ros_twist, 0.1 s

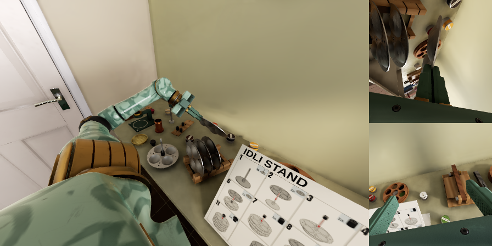R 440 -296 455, 85 19 -50, 22 -98 1, 110. L 441 449 242, 58 -56 -59, 77 14 62, 1. Base. Head 59 34. Camera 134 76 537, 43 70 -56, 85 -52 0

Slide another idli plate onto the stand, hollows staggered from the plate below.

right_twist: {linear: {x: 0.000, y: 0.000, z: 0.000}, angular: {x: 0.00, y: 0.00, z: 0.00}}
right_gripper: {position: 0.110}
left_twist: {linear: {x: -0.094, y: 0.046, z: 0.006}, angular: {x: 0.08, y: -0.61, z: 0.38}}
left_gripper: {position: 0.000}
cmd_vel: {linear: {x: 0.000, y: 0.000}, angular: {z: 0.00}}
head: {pan: 0.00, tilt: 0.00}
